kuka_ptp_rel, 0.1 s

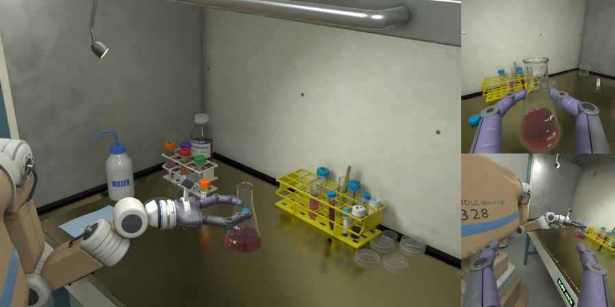R joints 61 40 -35 95 -79 50 126, 333 -109 227, -37 92 -13, 92 39 11, 126, tips 0 -74 146, 0 74 147. L joints -2 7 1 137 23 -45 81, 475 394 159, 95 29 -8, 29 -96 0, 35, tips 0 25 145, 0 -26 145. Torso joints 401. Camera 457 -517 697, -1 91 -41, 100 1 1

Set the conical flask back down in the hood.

L: PTP_REL {A1 -3.00, A2 2.45, A3 -0.47, A4 -0.63, A5 -2.52, A6 3.33, A7 4.46}
L: GRIP(19.9)
